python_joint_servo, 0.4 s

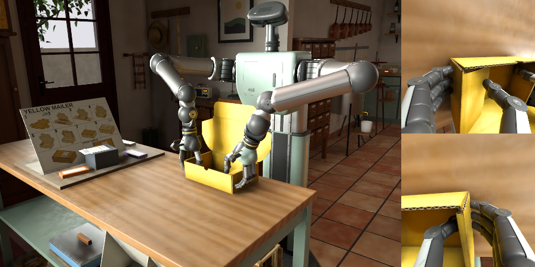R joints 102 29 -117 109 -62 4 -99, 481 -114 26, 0 8 -100, -6 -100 -8, 4, tips 0 -11 143, 23 11 146, 0 11 145, -23 11 146. L joints 96 45 -109 109 -52 10 -118, 497 108 53, -1 -43 -90, -5 -90 43, 56, tips 0 37 145, 23 -36 147, 0 -36 147, -23 -36 147. Torso joints 724. Base. Camera 1420 765 510, -72 -64 -25, -66 75 -3
right.servo_j([1.772, 0.512, -2.049, 1.901, -1.081, 0.065, -1.723])
right.gripper.move(0.004)
right.move_thumb(0.000, -0.011, 0.143)
right.move_index(0.023, 0.011, 0.146)
right.move_middle(0.000, 0.011, 0.145)
right.move_ring(-0.023, 0.011, 0.146)
left.servo_j([1.668, 0.791, -1.907, 1.911, -0.902, 0.173, -2.058])
left.gripper.move(0.056)
left.move_thumb(0.000, 0.037, 0.145)
left.move_index(0.023, -0.036, 0.147)
left.move_middle(0.000, -0.036, 0.147)
left.move_ring(-0.023, -0.036, 0.147)
torso.move(0.724)
base.move(0.000, 0.000, 0.000)

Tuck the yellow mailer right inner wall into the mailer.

right.servo_j([1.771, 0.513, -2.049, 1.900, -1.077, 0.065, -1.726])
right.gripper.move(0.000)
right.move_thumb(0.000, 0.009, 0.133)
right.move_index(0.023, 0.000, 0.141)
right.move_middle(0.000, 0.001, 0.141)
right.move_ring(-0.023, 0.002, 0.142)
left.servo_j([1.686, 0.712, -1.922, 1.893, -0.970, 0.136, -2.005])
left.gripper.move(0.046)
left.move_thumb(0.000, 0.030, 0.144)
left.move_index(0.023, -0.033, 0.147)
left.move_middle(0.000, -0.034, 0.146)
left.move_ring(-0.023, -0.034, 0.146)
